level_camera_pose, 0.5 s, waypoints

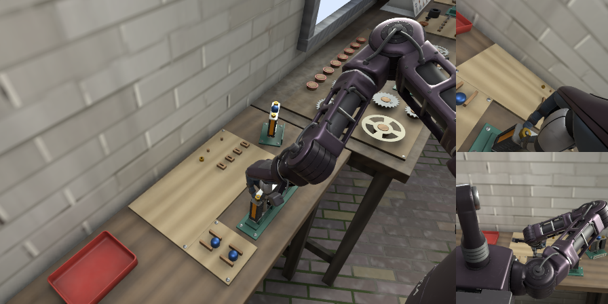R 70 565 436, 0 100 0, -68 0 73, 2, tips 9 28 105, 15 48 106, 6 38 59, -9 35 52, -18 34 47. Base. Camera 1536, 0 70 71, 100 -1 0
R518641359500600500432500573002t500500500i500500500m500500500r500500500l500500500 B500500500

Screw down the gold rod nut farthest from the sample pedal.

R518641359500600500432500573010t504495500i498506500m500500499
